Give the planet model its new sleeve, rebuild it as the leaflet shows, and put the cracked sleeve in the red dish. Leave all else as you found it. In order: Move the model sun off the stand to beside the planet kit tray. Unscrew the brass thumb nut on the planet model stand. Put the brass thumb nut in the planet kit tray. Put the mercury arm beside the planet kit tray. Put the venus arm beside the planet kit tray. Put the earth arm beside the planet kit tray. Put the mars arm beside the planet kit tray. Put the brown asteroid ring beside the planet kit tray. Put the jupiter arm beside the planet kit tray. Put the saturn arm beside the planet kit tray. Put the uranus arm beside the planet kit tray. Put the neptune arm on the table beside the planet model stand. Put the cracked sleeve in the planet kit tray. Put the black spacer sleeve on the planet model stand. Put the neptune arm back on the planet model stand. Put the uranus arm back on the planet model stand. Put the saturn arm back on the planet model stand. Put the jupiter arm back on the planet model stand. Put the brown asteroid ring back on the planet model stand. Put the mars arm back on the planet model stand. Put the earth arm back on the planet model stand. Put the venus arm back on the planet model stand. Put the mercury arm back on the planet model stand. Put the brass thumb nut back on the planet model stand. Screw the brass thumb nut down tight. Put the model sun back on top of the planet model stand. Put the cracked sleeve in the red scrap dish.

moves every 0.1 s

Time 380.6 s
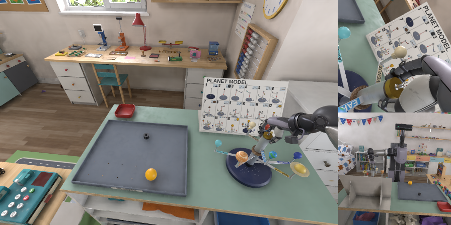C541 R591611335500600500473500596026t510519604i521557606m505559605r492536547e609585242 E492541

Rt501495500i499507500m500505500r500499502
Rt502497500i499506499m500502500r500499504
Rt502499500i499503499m500501500r500498505
Rr500499505
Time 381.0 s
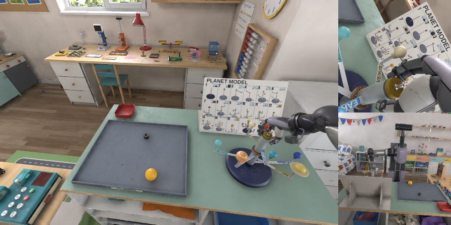C541 R591611335500600500473500596034t512516604i520563605m505562605r492534551e609585242 E492541

Rr500499504
R499495499500495500500r500500503
R499488499500487500500
R499485500500474500500
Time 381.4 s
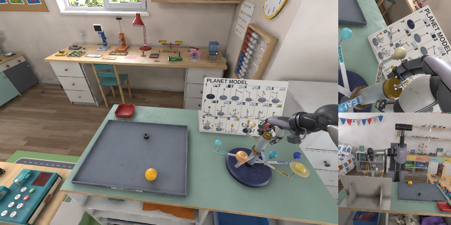C541 R591610334500600500467500594034t512516604i520563605m505562605r492534555e609585242 E492541

R499489501500460500500
R499495501500449500500
R499498500500443500500
R499499500501445500500
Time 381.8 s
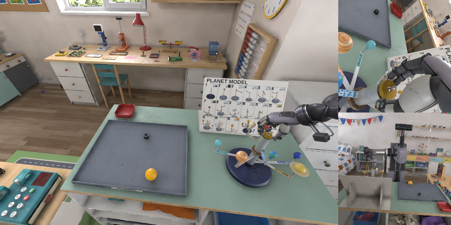C541 R591607334500600499422501562034t512516604i520563605m505562605r492534555e608580251 E492541

R498498500501453500500
R498498500501467500500
R498499500500482500500
hold
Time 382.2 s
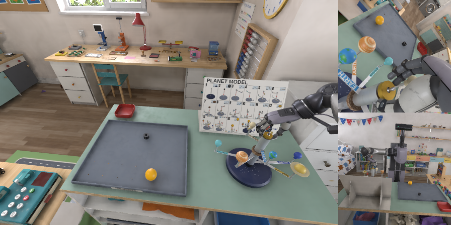C541 R590607334500600500402500521034t512516604i520563605m505562605r492534555e605575260 E492541

hold
hold
R499499500500502499500t500504500i500496500m500495500
Rt500505500
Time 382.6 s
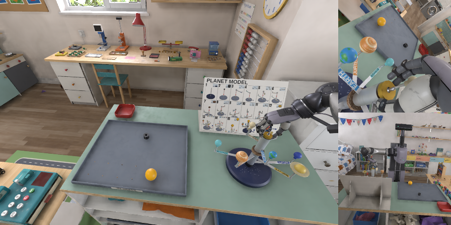C541 R590607335500600500402500520030t512518604i520561605m505560606r492534555e605575261 E492541

R500499499500503500500i500496500m500495500
R499499499500503500500t500501500i500496500m500494500
R499499499500503500500t500498500i500496500m500494500
R499499499500506500500i500496500m500499499
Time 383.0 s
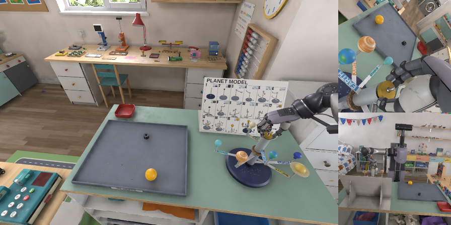C541 R590607335500600500403500524025t512518604i520557605m505556606r492534555e605575260 E492541

R500500499500525500500i500495500
R500500499500545500500i500495500
R500499499500560500500t501505499i500498499m500495499
R500499499501565500500t501513498i499495498m500492498r500500498
